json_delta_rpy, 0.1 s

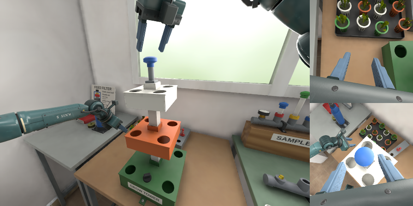R 497 10 551, 50 27 -82, 52 -85 3, 68. L 644 182 157, 45 -37 -81, -63 -77 0, 46. Base. Head 0 20. Camera 122 0 502, 94 0 -34, 0 -100 0

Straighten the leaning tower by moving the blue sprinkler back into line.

{"right": {"position": {"x": 4.5, "y": 0.4, "z": -0.5}, "rotation": {"roll": 0.0, "pitch": 0.0, "yaw": -0.3}}}
